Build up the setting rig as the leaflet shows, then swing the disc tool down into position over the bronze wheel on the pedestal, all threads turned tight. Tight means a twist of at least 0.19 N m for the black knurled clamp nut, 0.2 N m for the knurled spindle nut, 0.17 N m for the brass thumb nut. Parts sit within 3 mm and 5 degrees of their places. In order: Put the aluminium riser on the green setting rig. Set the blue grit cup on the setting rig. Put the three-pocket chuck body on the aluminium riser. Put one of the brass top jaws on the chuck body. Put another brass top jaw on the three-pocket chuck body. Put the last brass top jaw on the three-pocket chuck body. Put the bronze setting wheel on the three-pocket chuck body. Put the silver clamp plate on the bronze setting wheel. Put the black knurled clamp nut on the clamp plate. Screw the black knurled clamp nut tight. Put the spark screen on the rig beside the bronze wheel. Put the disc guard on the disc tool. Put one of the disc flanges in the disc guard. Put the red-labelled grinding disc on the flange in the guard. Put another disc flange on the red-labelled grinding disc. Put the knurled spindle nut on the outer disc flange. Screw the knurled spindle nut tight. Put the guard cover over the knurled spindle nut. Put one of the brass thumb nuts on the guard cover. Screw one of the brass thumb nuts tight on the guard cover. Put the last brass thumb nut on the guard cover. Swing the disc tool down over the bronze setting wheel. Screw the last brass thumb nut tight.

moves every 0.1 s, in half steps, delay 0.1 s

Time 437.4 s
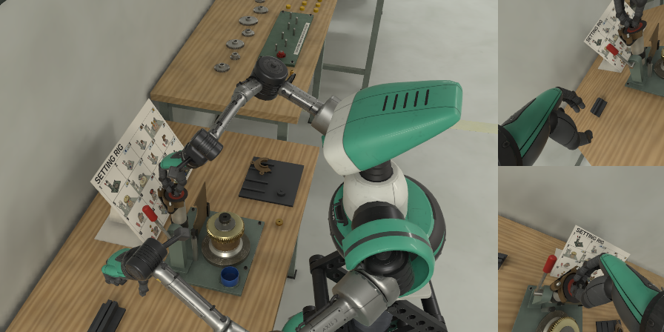C541 R449748510499600501419498559000t527546619i523555623m506561624r490543556l478542551e511700570 L435747431500600499572499431045t515483624i523423625m506423625r490460566l479461560e517741386

R507498505499500498500t492514494m499488495
Rt491509497i499491497m499494498
R506498499t492507498i500491498m500498500
Rt492504499i500492498
Rt494502499m500499500
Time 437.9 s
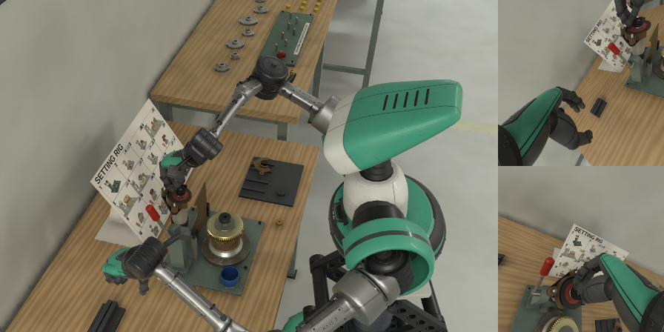C541 R449748511499600501420499559000t525550619i524558625m506553622r490543556l478542551e512700570 L435747431500600499572499431045t515483624i523423625m506423625r490460566l479461560e516741386

Rt492494502i499498499m500504502r500498502l501499502
Rt490482504i500507500m500512503r500499504l500499503
Rt490476505i501512500m500516503r500499506l501498507
Rt490474505i501511501m500512502r500499505
Rt491475504
Rt490473503i501513502r500500502l500500502
